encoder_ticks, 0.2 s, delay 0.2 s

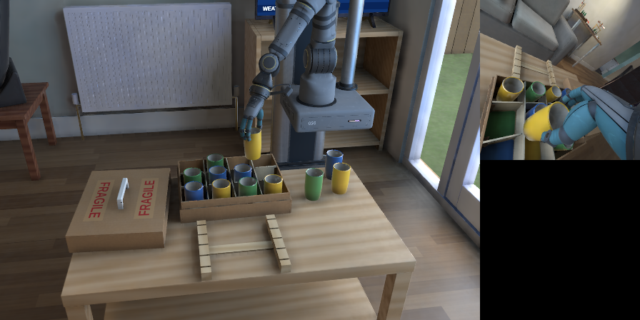R joints 1 12 -49 130 67 12 -65, 351 -285 644, 1 1 -100, 73 -68 0, 46, tips 13 8 105, 18 66 105, 3 67 105. Torso joints 264. Base. Camera 1572 -478 1256, -86 11 -49, 12 99 0
2056,2179,1495,3529,2805,2179,1309,46,13,8,105,18,66,105,3,67,105,264,0,0,2048

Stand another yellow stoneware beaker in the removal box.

2199,2198,1522,3525,2940,2244,1086,32,14,24,103,18,56,103,3,61,104,265,0,0,2048
